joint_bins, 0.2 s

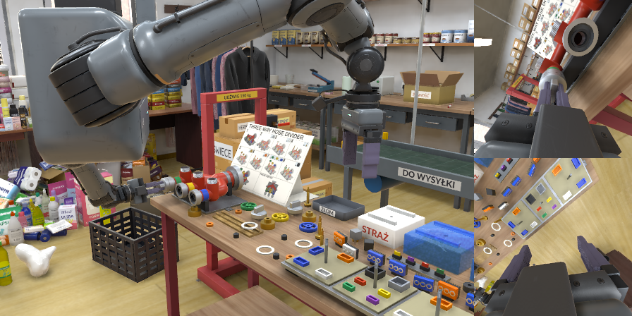R joints 115 15 -113 86 -75 26 160, 529 -78 353, 0 0 -100, 0 -100 0, 94. L joints -45 22 37 55 18 57 -18, 71 746 66, 88 48 0, 14 -26 -95, 13. Torso joints 558. Base. Camera 160 -923 606, 13 96 -25, 99 -13 -2

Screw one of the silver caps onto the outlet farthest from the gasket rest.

128 128 128 128 128 128 128 255 128 131 121 124 142 128 104 1 128 128 128 128
